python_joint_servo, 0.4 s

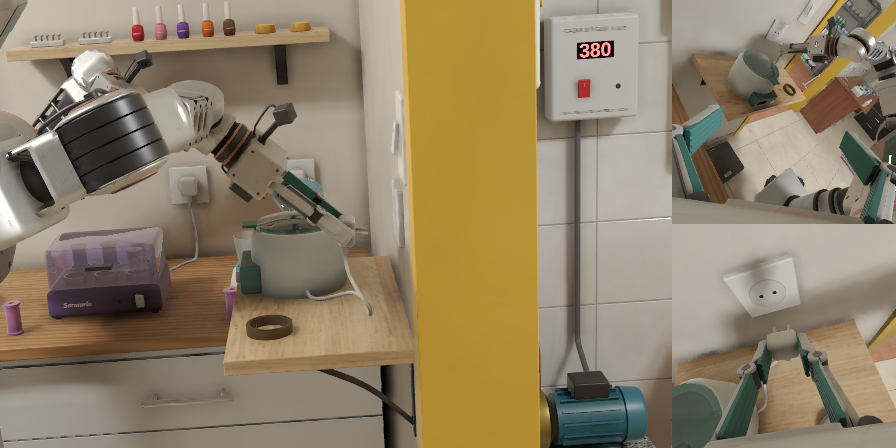R joints 124 15 -97 104 -146 98 66, 659 -16 137, 74 2 -68, -3 -100 -6, 35. L joints -31 60 85 132 -67 89 -29, 352 369 222, 50 -79 -35, -68 -61 40, 144. Torso joints 204. Camera 625 -1469 527, 2 97 -26, 100 -4 -6
right.servo_j([2.159, 0.265, -1.698, 1.818, -2.545, 1.718, 1.145])
right.gripper.move(0.035)
left.servo_j([-0.535, 1.048, 1.480, 2.310, -1.176, 1.552, -0.512])
left.gripper.move(0.144)
torso.move(0.204)

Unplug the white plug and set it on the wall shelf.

right.servo_j([2.013, 0.339, -1.590, 1.809, -2.404, 1.720, 1.244])
right.gripper.move(0.025)
